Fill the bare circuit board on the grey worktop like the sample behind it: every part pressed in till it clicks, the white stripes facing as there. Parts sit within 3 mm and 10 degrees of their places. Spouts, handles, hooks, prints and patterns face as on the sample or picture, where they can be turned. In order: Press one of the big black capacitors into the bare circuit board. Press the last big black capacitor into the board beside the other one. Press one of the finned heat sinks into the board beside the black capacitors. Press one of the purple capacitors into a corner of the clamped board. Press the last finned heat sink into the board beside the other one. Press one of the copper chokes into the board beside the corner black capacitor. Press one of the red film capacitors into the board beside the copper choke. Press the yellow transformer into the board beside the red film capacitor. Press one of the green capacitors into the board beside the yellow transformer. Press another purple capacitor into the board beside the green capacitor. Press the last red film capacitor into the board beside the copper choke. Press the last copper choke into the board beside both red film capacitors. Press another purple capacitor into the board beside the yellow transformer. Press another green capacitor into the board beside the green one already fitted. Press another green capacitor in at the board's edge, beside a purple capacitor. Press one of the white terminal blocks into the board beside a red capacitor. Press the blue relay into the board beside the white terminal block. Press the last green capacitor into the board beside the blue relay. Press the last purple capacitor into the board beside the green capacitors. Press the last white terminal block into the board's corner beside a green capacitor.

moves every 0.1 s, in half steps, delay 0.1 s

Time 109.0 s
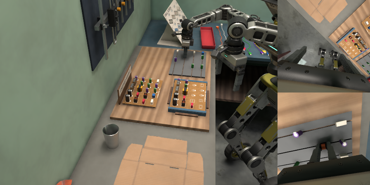C537 R572719629500600500522500597021e637659661 L582648456500600500468500595110e651607438

R498434480
R497442455
R494462426
R493482404
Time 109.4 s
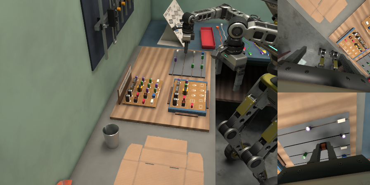C537 R572706623500600500522500597021e634657660 L582648456500600500468500595110e651607438

R493494393
R494498391
R494500391e425460457
R494500391e423458450
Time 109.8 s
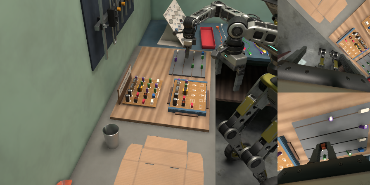C537 R570705600500600500522499597021e620651655 L582648456500600500468500595110e651607438

R493498393e424460442
R493500393e426466434
R493502393e431466427
R493500393
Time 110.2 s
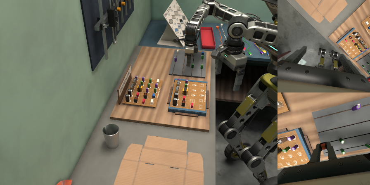C537 R569705575500600500522500597021e600640639 L582648456500600500468500595110e651607438

R493500393
R493500393
R494498391
R494498391
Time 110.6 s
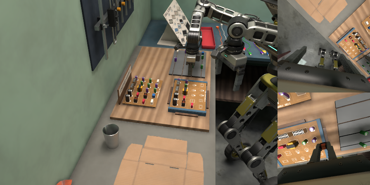C537 R568705555500600501523499597021e591637624 L582648456500600500468500595110e651607439

R493500393e466490401
R491500392e474492398
R493500393e480500398
R494504396e487506401
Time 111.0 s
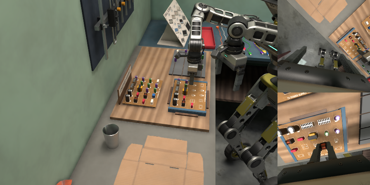C537 R566705531501600500522499597021e583635603 L582648456500600500468500595110e651607439

R494516406
R495532420
R497540451
R498538480
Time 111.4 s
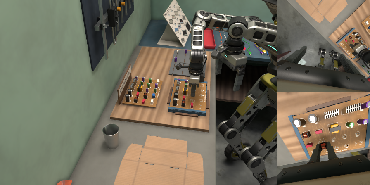C537 R565709513501600500522500597021e581638583 L582648456500600500468500595110e651607438

R499524497
hold
R499500502
hold
hold
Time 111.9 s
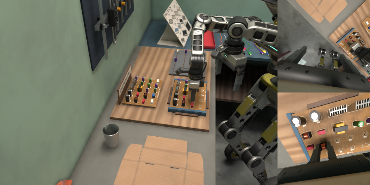C537 R565713512500600500522500597021e581641580 L582648456500600500468500595110e651607438

R500504500
R500512500
R500520500
R500524500
R500528500
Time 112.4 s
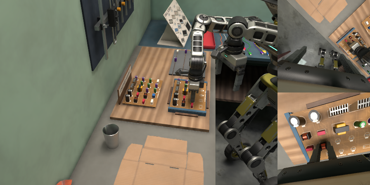C537 R565715512500600500522500597021e581643580 L582648456500600500468500595110e651607438

R500536500
R500538500
hold
hold
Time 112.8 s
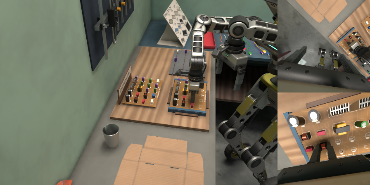C537 R565716512500600500522500597021e581643579 L583648456499600500468500595110e651607438

hold
R499520502
R499506502
R500502500
R500502500500500500510
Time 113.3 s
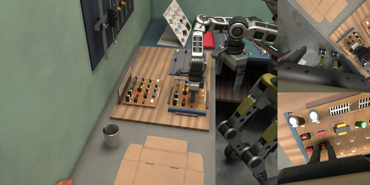C537 R565716512500600500522500597021e581643580 L582649455500600500468500595110e651608438

R500502500500500500507
hold
hold
hold
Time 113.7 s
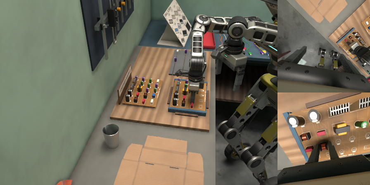C537 R565716512500600500522500597028e581643580 L582648456500600500468500595110e651607438

hold
R499470502
R500444506500502500500
R497436529500514500500
R495450559500528500500e505462556
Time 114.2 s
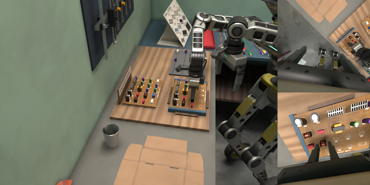C537 R565708513500600500524500597028e581640581 L582648456500600500468500595110e651607438

R491470583500550500500
R491488598500570500500
R491498605500586500500
R490500606500594500500
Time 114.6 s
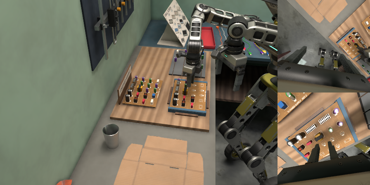C537 R563703531500600500561501579028e582634597 L582648456500600500468500595110e651607438

R491500605501598498500e527488585
R491500605501600498500
R491500605500600500500
R491502605500598500500
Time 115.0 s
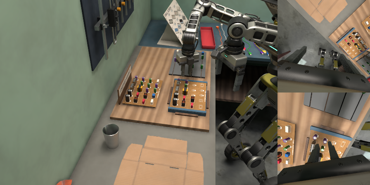C537 R561703553500600499598500519028e588632616 L582648456500600500468500595110e651607438

R491500605501598498500
R491500605503600499500
R489500604502600501500
R491502605500600500500
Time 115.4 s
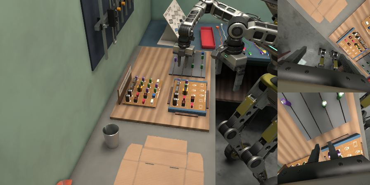C537 R559703578500600500581500441028e600636637 L582648456500600500468500595110e651607438

R491500605500598500500
R491500605501598498500
R489500604503596499500
R489504604503590499500
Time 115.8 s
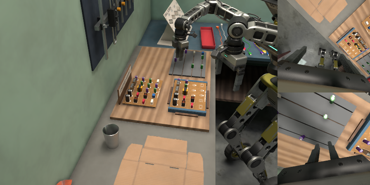C537 R557703598500600499531499405028e608641646 L582648456500600500468500595110e651607438

R490516596502574501500
R494530582500556500500
R495540552500534500500
R497540523502514501500
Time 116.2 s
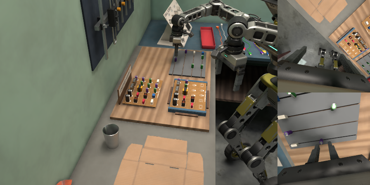C537 R555708617500600499479499402028e617648653 L582648456500600500468500595110e651607438

R500526506502504501500
hold
R500502500
hold
R501502498
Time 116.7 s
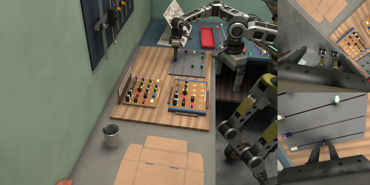C537 R555712618500600500477500403028e618649653 L582648456500600500468500595110e651607438

R501516498
R501532498
R500534500
R500524500
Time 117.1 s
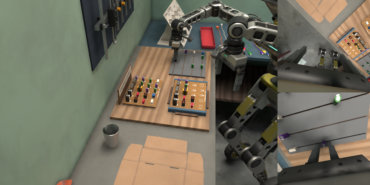C537 R555715618500600500478500403028e617649653 L582648456500600500468500595110e651607438

R500512500
hold
hold
R500500500500500500472
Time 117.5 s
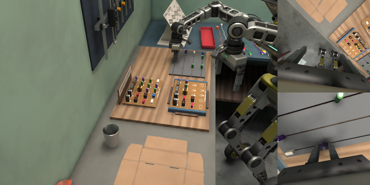C537 R555719618500600500478500403028e617650653 L582648456500600500468500595110e651607438

hold
hold
hold
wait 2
R500470500
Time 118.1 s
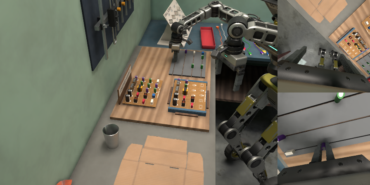C537 R555719618500600500478500403013e617650653 L582648456500600500468500595110e651607438

R500440496500498500500
R502430479500490500500
R506438459500478500500
R508458434500456500500
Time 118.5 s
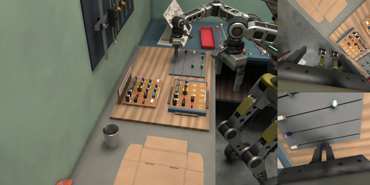C537 R556706614499600500485500401013e617648653 L582648456500600500468500595110e651607438

R510480415501436498500
R512494405501416498500
R512500403498404499500
R512500403498398499500e456474460
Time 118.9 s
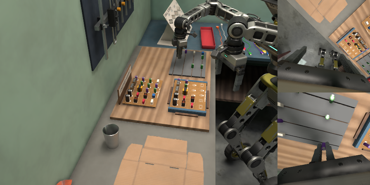C537 R558703597500600501533500406013e610644648 L582648456500600500468500595110e651607438

R512500403498398499500e451476451
R512500403500398500500e451480447
R512500403500398500500e452482443
R512500405498396499500e456482440
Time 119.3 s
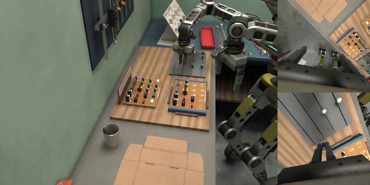C537 R561703577500600501589500454013e600640638 L582648456500600500468500595110e651607439

R512500405498396499500e457486436
R512500405498396499500e459490433
R512500403498398499500
R512500403500398500500
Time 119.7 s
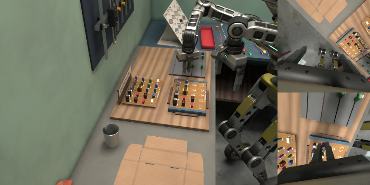C537 R563703556501600500596499528013e591637624 L582648456500600500468500595110e651607438

R512500403499398502500
R512500405497402501500
R511504407498408499500e478502417
R512520416500428500500
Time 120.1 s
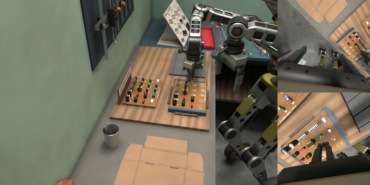C537 R566703536500600500553500585013e584637607 L582648456500600500468500595110e651607438

R511536428500448500500
R505544457498472499500
R501540483497488501500
R501526498499498502500
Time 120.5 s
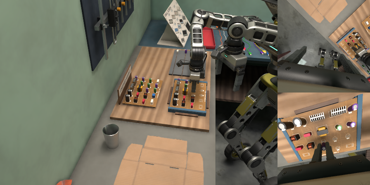C537 R568711523501600500523500597013e581640593 L582648456500600500468500595110e651607438

hold
R500500500
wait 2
R500504500
R500512500
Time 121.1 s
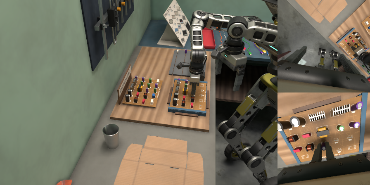C537 R568713523500600500522500597013e580642593 L582648456500600500468500595110e651607438

R500520500
R500526500
R499534502
R499542502
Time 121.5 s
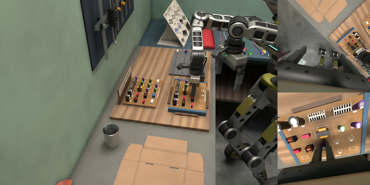C537 R568714523499600500522501597013e580643592 L583648456499600500468500595110e651607438

R499544502
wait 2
R499542502
R499544502
hold
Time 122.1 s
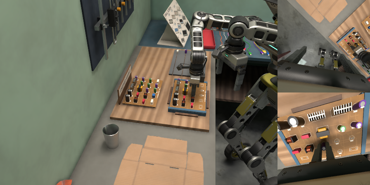C537 R568715523499600500522501597014e580644592 L583648456499600500468500595110e651607438

R499544502
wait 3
R499544502
hold
R500546500
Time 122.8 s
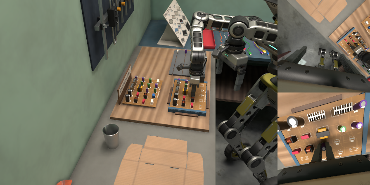C537 R568715523499600500522501597014e580644592 L583648456499600500468500595110e651607438

hold
hold
hold
R501520503
R501506503
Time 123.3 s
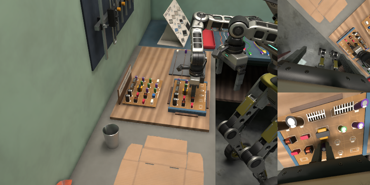C537 R568716523499600500523500597013e580644592 L583648456499600500468500595110e651607438

R502502501
R500502500501500498510
R500502500501500498507
hold
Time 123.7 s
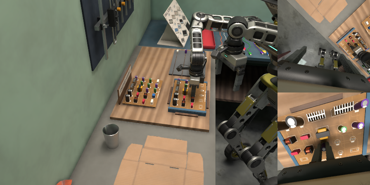C537 R568716523500600500522500597015e580644592 L582648456500600500468500595110e651607438

hold
hold
hold
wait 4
R500470500
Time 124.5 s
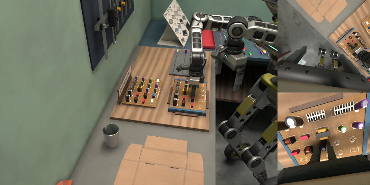C537 R568716523500600500522500597020e580644592 L582648456500600500468500595110e651607438

R501440503
R504428521
R507440546500500500509e512464549
R511460576
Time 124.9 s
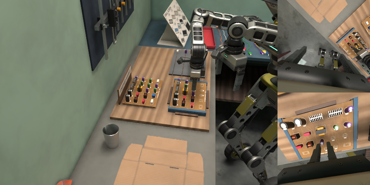C537 R568705526500600500522500597023e581640595 L582648456500600500468500595110e651607438

R516482602
R517496614
R517500615
R517502614
